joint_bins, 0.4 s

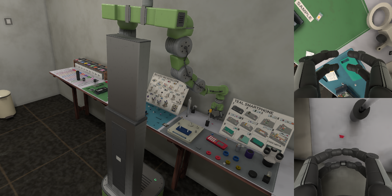R joints 21 19 24 37 152 95 30, 540 -368 29, 1 1 -100, -19 98 0, 0, tips 18 -8 130, 18 5 131, -18 15 131, -18 -14 131. L joints 46 -11 49 58 140 118 -122, 365 489 100, 0 0 -100, 81 -59 0, 18, tips 19 17 131, 18 -17 130, -18 -17 130, -18 17 131. Torso joints 847. Base. Camera -822 -707 807, 71 55 -45, 64 -77 7

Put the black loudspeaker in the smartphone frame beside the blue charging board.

131 76 208 152 93 200 43 0 128 127 128 128 128 128 128 128 128 128 128 128 128 128 128 128 128 128 128 37 128 128 128 128 128 128 128 128 128 128 128 128 128 128 128 128
